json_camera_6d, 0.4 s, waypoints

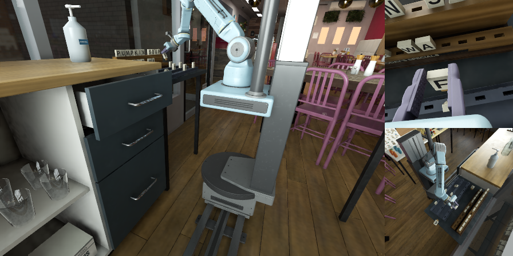R -200 -568 1346, -74 40 54, 39 -39 83, 31. Base. Camera 982, 3 -91 -42
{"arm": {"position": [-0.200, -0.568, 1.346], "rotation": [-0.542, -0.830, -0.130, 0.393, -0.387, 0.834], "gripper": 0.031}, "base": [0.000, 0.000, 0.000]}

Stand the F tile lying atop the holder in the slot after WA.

{"arm": {"position": [-0.257, -0.570, 1.377], "rotation": [-0.206, -0.926, -0.316, 0.410, -0.375, 0.831], "gripper": 0.021}, "base": [0.000, 0.000, 0.000]}
